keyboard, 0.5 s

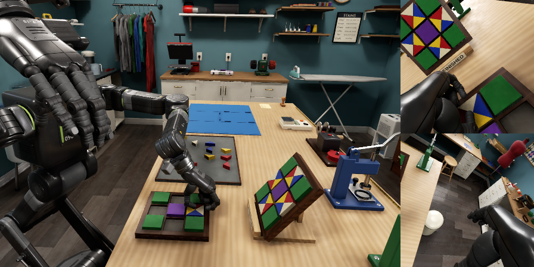R -175 123 335, 0 100 0, 91 0 -42, 96, tips 15 -12 123, 21 106 124, 4 106 125, -13 107 122, -28 104 102. L 10 513 665, -5 100 -6, -99 -4 15, 15, tips 17 -26 107, 17 -68 108, 6 -43 73, -10 -41 64, -22 -40 58. Camera 540, 1 36 93, 100 -2 0

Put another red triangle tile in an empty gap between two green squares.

L> d7 r16 w22 q6 z9 thumb -1 6 0 index -1 -6 -1 ring 0 1 1 little 1 1 2
